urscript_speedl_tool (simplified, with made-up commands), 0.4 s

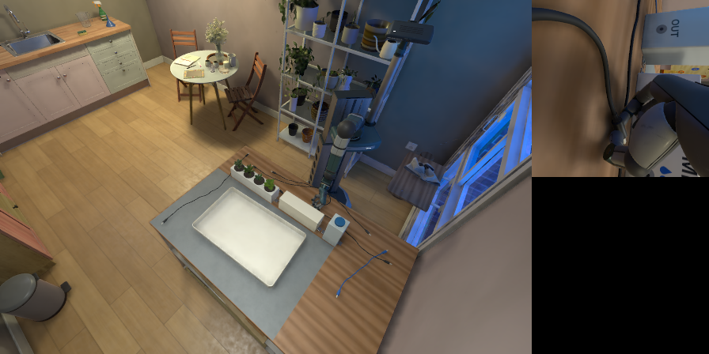R 332 1338 852, -65 75 -12, 18 -1 -98, 3, tips 17 32 107, 19 55 108, 7 45 65. Base. Camera 2159, 1 77 63, 100 -2 0

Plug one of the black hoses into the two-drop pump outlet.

speedl(in_tool([-0.007, -0.001, -0.006, 0.00, 0.00, 0.00]), a=5)
rq_move(255)
set_thumb([0.000, 0.000, 0.000])
set_index([0.000, 0.000, 0.000])
set_middle([0.000, 0.002, -0.002])
set_base([0.000, 0.000, 0.000])
